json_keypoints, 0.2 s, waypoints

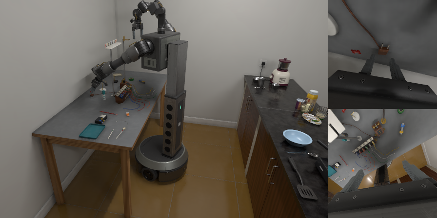R 369 -115 1317, 0 0 -100, 0 -100 0, 110. L 664 239 817, 47 16 -87, -37 93 -3, 41. Base. Camera -923 1693 1689, 43 -78 -45, -87 -49 4
{"right": {"points": [369.1, -115.1, 1437.2, 369.0, -50.0, 1317.2, 369.1, -180.0, 1317.1]}, "left": {"points": [607.7, 219.6, 921.1, 652.8, 267.4, 816.1, 675.2, 210.3, 817.6]}, "base": [0.0, 0.0, 0.000]}

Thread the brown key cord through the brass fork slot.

{"right": {"points": [368.6, -114.3, 1437.0, 368.6, -49.3, 1317.0, 368.6, -179.3, 1317.0]}, "left": {"points": [612.6, 233.8, 887.3, 663.1, 271.9, 780.9, 682.5, 213.9, 787.0]}, "base": [0.1, 0.0, 0.000]}
